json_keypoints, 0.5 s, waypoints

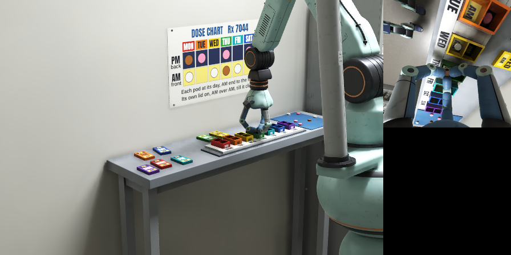R 400 -30 880, 1 0 -100, 99 -17 1, 8, tips 0 -12 132, 11 6 132, -10 6 132. Base. Camera -861 1261 1416, 75 -60 -28, -63 -78 -2
{"arm": {"points": [399.1, -30.5, 999.8, 385.8, -28.1, 879.8, 413.7, -32.8, 879.9], "thumb": [0.0, -11.9, 132.0], "index": [10.9, 6.0, 132.2], "middle": [-10.5, 6.0, 132.4]}, "base": [0.0, 0.0, 0.000]}

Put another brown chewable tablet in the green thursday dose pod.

{"arm": {"points": [399.2, -29.4, 999.8, 379.5, -25.9, 879.7, 420.1, -32.7, 879.9], "thumb": [0.0, -18.1, 131.9], "index": [16.0, 9.1, 132.3], "middle": [-17.1, 9.5, 132.3]}, "base": [-0.1, 0.0, 0.000]}
